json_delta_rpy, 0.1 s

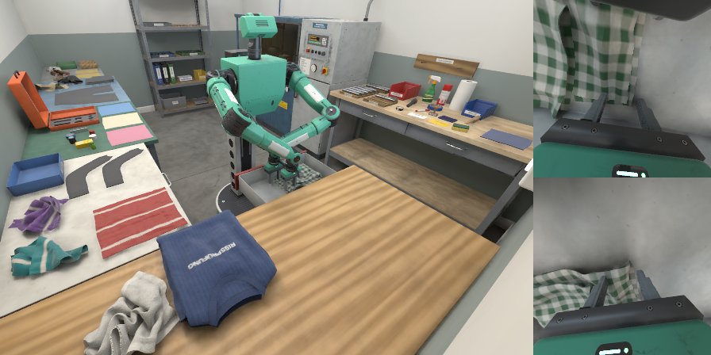R 497 -52 733, -4 5 -100, -1 -100 -5, 54. L 368 -66 705, 1 4 -100, -1 -100 -4, 56. Base. Camera 1293 -809 1555, -66 49 -58, 58 81 3

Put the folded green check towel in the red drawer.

{"right": {"position": {"x": -0.1, "y": -0.6, "z": -5.7}}}
